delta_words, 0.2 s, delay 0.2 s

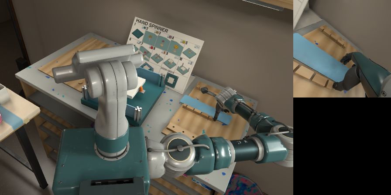R 436 835 805, 1 100 0, 55 -1 84, 71, tips 15 3 125, 24 89 126, 7 88 125, -10 40 66, -21 39 60. Base. Camera 1708, 6 68 73, 100 -9 0

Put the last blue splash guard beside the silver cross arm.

R right 5 down 1 near 2 close 10t500505500i500496500m500496500r500500497l500500497 B500500500
